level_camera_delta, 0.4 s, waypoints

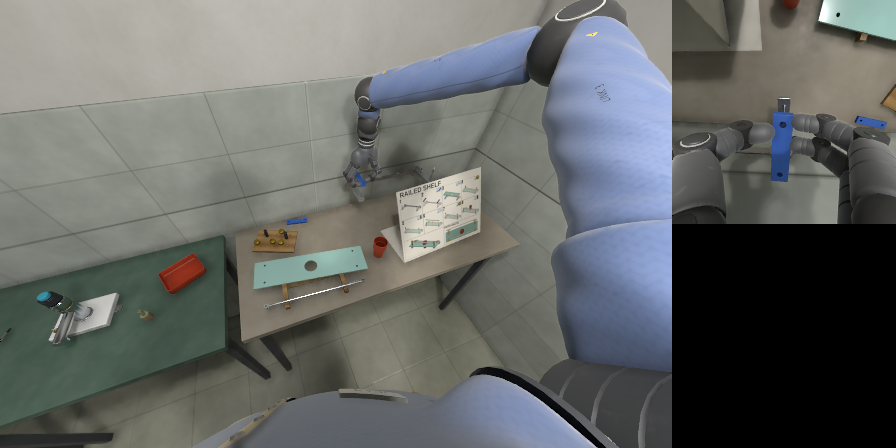R 106 586 773, -2 100 3, -94 -1 -33, 18, tips 0 -23 158, 15 18 159, -15 18 159. Base. Camera 798, 0 74 68, 100 0 0

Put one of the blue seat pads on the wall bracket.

R500520501499500499486t500511494i500490496m500490496 B500500500
